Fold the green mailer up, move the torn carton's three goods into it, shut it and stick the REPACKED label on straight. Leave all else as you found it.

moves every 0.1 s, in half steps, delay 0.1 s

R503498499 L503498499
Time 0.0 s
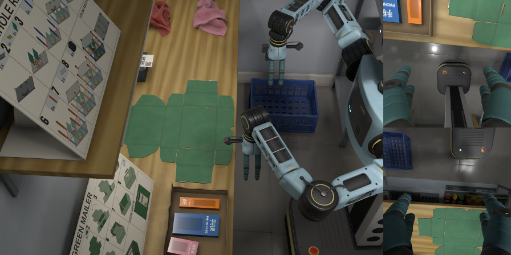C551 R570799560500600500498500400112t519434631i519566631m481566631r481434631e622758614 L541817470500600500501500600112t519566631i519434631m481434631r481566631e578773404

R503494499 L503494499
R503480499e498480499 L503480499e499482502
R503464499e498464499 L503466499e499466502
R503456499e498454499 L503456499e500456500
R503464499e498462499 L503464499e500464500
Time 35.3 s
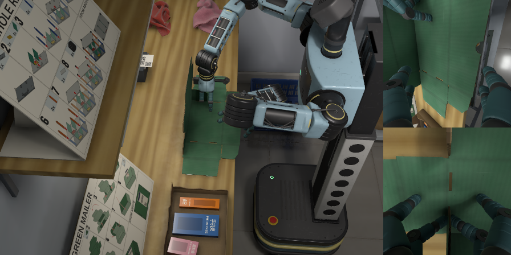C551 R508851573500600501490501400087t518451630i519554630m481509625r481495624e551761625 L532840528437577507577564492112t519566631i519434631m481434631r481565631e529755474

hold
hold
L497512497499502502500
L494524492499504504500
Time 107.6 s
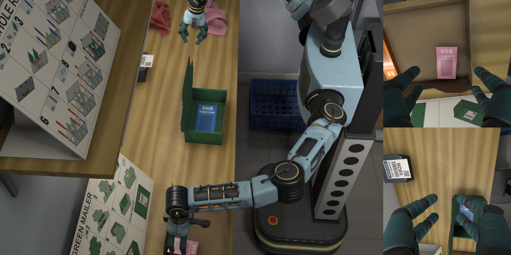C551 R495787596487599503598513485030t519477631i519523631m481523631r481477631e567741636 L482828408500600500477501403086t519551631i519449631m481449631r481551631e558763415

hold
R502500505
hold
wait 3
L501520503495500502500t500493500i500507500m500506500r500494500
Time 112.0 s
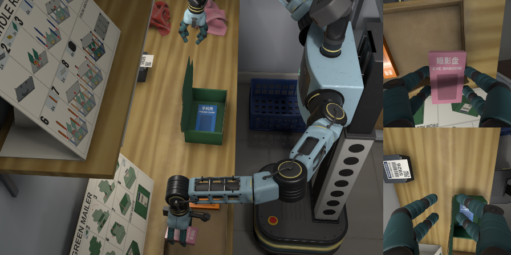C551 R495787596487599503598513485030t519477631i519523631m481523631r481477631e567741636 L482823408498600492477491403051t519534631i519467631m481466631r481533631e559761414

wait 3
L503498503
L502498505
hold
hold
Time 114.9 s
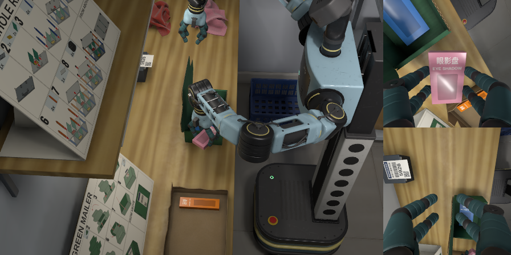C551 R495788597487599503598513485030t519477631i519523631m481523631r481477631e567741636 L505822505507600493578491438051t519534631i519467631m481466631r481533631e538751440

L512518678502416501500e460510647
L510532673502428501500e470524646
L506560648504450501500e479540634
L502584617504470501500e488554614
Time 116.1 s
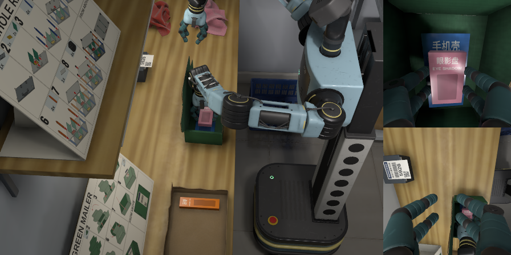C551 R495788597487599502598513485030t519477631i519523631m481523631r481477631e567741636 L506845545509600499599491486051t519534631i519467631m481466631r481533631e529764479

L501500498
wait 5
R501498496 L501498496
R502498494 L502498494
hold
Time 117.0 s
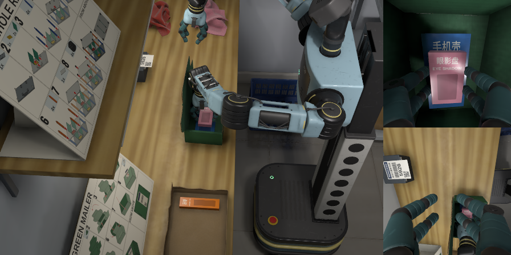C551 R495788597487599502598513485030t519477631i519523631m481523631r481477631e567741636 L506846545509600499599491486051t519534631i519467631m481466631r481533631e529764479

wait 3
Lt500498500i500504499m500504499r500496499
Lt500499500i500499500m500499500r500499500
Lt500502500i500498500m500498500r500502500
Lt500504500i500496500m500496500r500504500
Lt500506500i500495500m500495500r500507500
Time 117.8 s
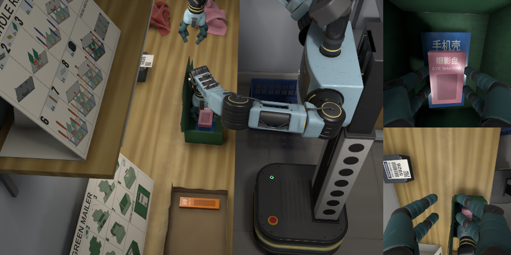C551 R495788596487599502598513485030t519477631i519523631m481523631r481477631e567741636 L506846545509600499599491486053t519534631i519465631m481465631r481534631e529764479

Lr500505500
hold
hold
L503486497
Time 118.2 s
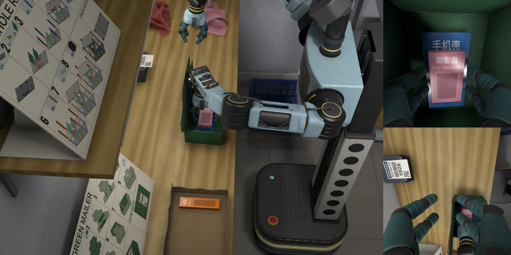C551 R495787596487599502598513485030t519477631i519523631m481523631r481477631e567741636 L506846545509600499599491486063t519540631i519461631m481460631r481540631e529764479

L503462497
L503424491e503456484
L503386480500506500500
L504378446501518503500
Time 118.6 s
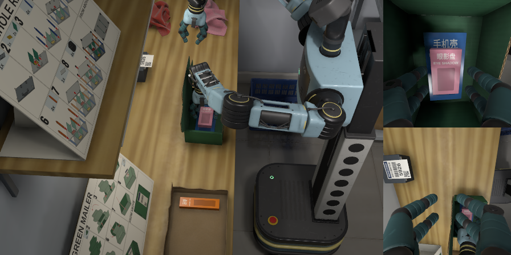C551 R495788596487599502598513485030t519477631i519523631m481523631r481477631e567741636 L506839544508600499599491486064t519540631i519460631m481460631r481540631e529761478

L502398397501536504500
L499432351502552505500e522456362
L498462324502562505500
L497480313502568505500
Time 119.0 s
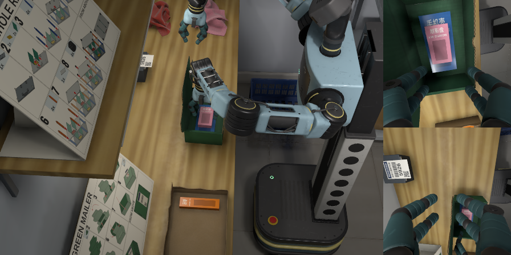C551 R495788597487599502598513485030t519477631i519523631m481523631r481477631e567741636 L506824532506600499595494471064t519540631i519460631m481460631r481540631e531751463

L498490309502570505500
L495496308502574505500e577518345
L490504308502580505500e586524361
L483512310501588504500e588532380
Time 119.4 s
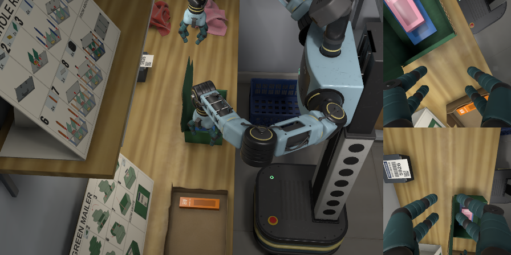C551 R495787596487599502598513485030t519477631i519523631m481523631r481477631e567741636 L504822499501600500575499434064t519540631i519460631m481460631r481540631e540751437

L479520311499598502500e585538400
L474524318497602501500e578536421
L473526328498600499500
L476522350497590501500
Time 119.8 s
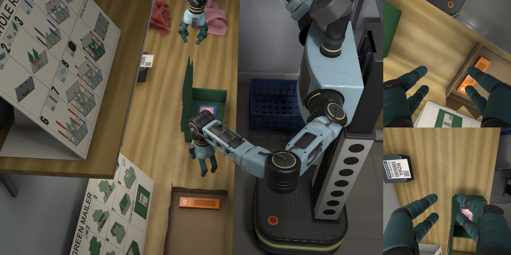C551 R495787596487599503598513485030t519477631i519523631m481523631r481477631e567741636 L500824470500600501532501405064t519540631i519460631m481460631r481540631e554756419

L481518377496574501500
L488514413496552501500
L494508449
L498504476498514499500
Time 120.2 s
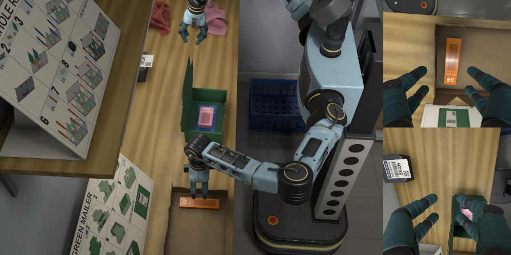C551 R495787596487599503598513485030t519477631i519523631m481523631r481477631e567741636 L497827451500600501494501400064t519540631i519460631m481460631r481540631e562761412

hold
hold
hold
hold
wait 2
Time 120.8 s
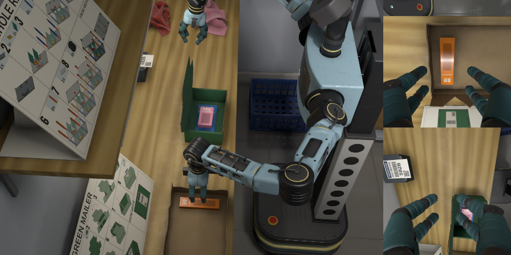C551 R495787596487599503598513485030t519477631i519523631m481523631r481477631e567741636 L497828449500600500490500401064t519540631i519460631m481460631r481540631e563761412

R503500503 L501498503
L502498505
hold
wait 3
L501522496504500499500t500495500i500505500m500505500r500495500
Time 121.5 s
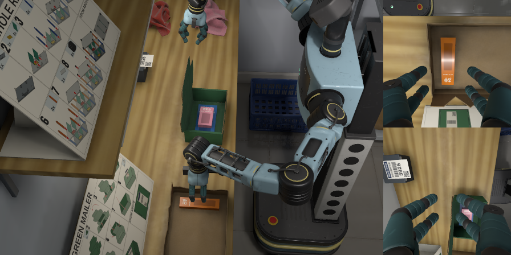C551 R495788596487599503598513485030t519477631i519523631m481523631r481477631e567741636 L497828450500600500490500401064t519540631i519460631m481460631r481540631e563761412

L502544494509500499500
L501560492513500498500t500495500i500505500m500505500r500495500
L503566492515500499500t500496500i500505500m500505500r500495500
L502560494t500496500i500505500m500505500r500495500
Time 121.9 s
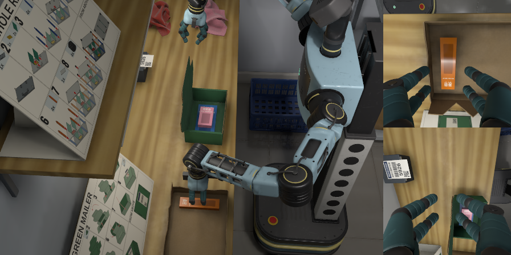C551 R495788596487599503598513485030t519477631i519523631m481523631r481477631e567741636 L497833449501600504490504401055t519535631i519464631m481464631r481536631e563763412

L503554497t500498500i500503500m500503500r500497500
L503548499t500496500i500505499m500505499r500495499
L502546501t500500501i500501500m500501500r500500499
L502546501i500499500m500499500r500501500e487506508
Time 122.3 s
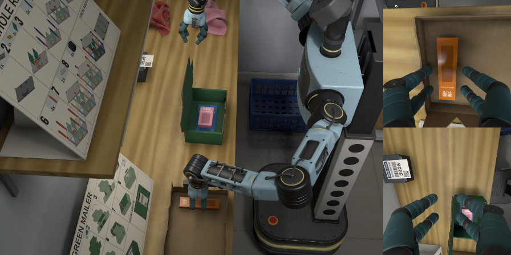C551 R495788596487599503598513485030t519477631i519523631m481523631r481477631e567741636 L497843449501600509490509401046t519531631i519469631m481469631r481531631e562765412

L502542501t500501500e487504508
L504530501m500499500e489502507
L502516501
L502506501
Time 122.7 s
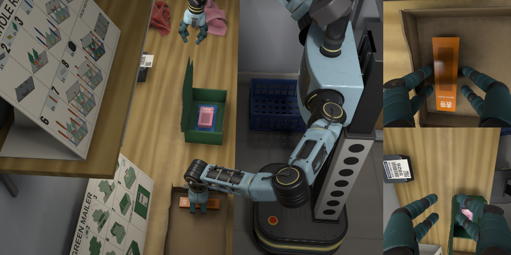C551 R495788596487599503598513485030t519477631i519523631m481523631r481477631e567741636 L497850449501600508490509401048t519532631i519468631m481468631r481532631e561766413

hold
hold
hold
Lt500488500i500512500m500512500r500488500
hold
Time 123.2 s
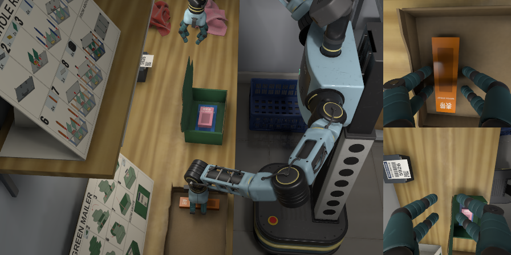C551 R495788596487599503598513485030t519477631i519523631m481523631r481477631e567741636 L497850449501600508490508401047t519531631i519468631m481468631r481532631e560766413

Lt500489500i500511500m500511500r500488500
Lt500499499i500503499m500503499r500498499
Lt500496498i500508497m500507497r500494498
hold
Li500507498m500506498
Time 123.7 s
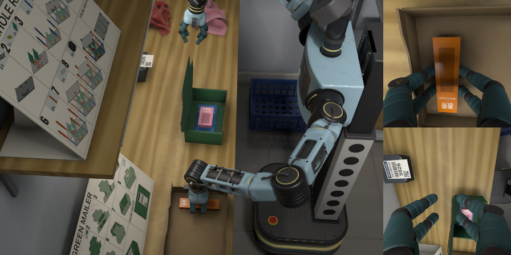C551 R495788596487599503598513485030t519477631i519523631m481523631r481477631e567741636 L497850449501600508490508401034t519525631i519474631m481475631r481526631e560766413

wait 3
L502490501
L502472501
L502448501
L502424501
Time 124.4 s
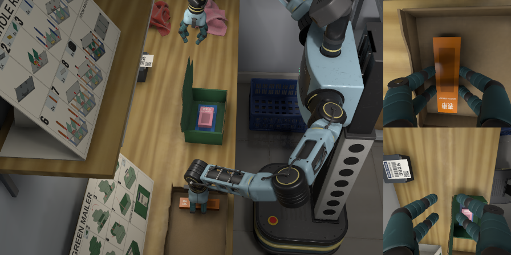C551 R495788596487599503598513485030t519477631i519523631m481523631r481477631e567741636 L497849449501600508490508401034t519525631i519475631m481475630r481526631e561766413

L504410501
L504400501
L502404501
L502410501
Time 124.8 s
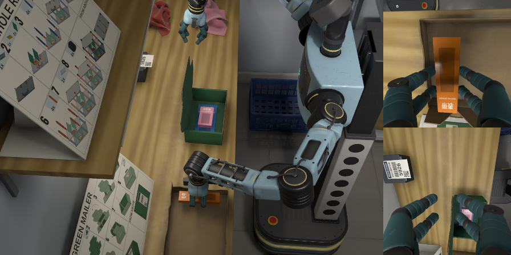C551 R495787596487599503598513485030t519477631i519523631m481523631r481477631e567741636 L497836449501600509490509401034t519525631i519475631m481475630r481526631e564764411

L502430501
L502456501
hold
hold
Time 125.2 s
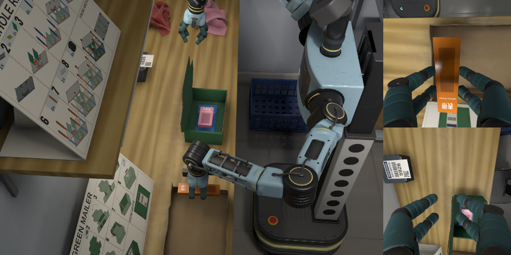C551 R495788596487599503598513485030t519477631i519523631m481523631r481477631e567741636 L497825449501600509490509401034t519525631i519475631m481475630r481526631e565762411

L502496501
hold
hold
L508498526500486500500e494490504
L515496554500470500500e489484509
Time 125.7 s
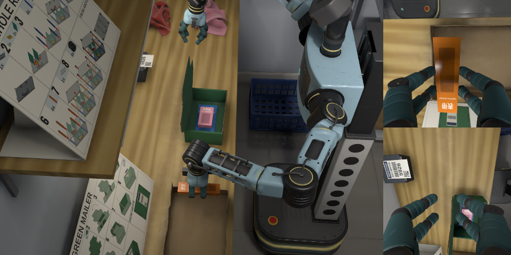C551 R495788596487599503598513485030t519477631i519523631m481523631r481477631e567741636 L497823449501600508490509401034t519525631i519475631m481475630r481526631e565762411

L525496593500448500500
L532494621500432500500
L538494647500420500500
L540494660502412501500
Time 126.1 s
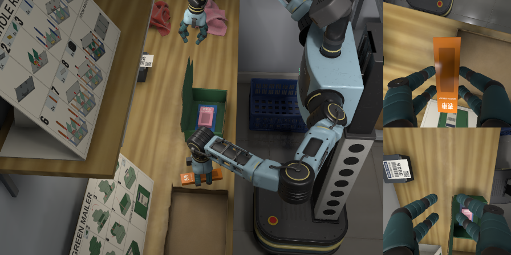C551 R495788596487599503598513485030t519477631i519523631m481523631r481477631e567741636 L500823463498600508518508402034t519525631i519475631m481475630r481526631e563760412

L537496669502410501500e425466563
L532498672502410501500e414462584
L526500674502412501500e406462607
L522502675502414501500e409464623
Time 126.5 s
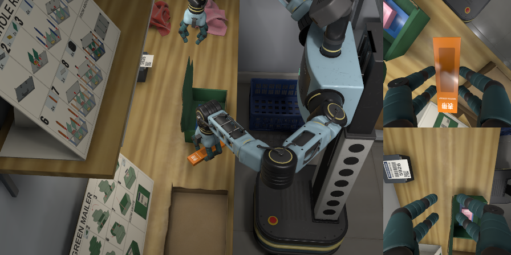C551 R495787596487599503598513485030t519477631i519523631m481523631r481477631e567741636 L504822485495600506557508418034t519525631i519475631m481475630r481526631e552755421

L519502676502416501500e414470638
L518504675504418501500e424478652
L516512675504422501500e436490660
L513522672504430501500e449504664
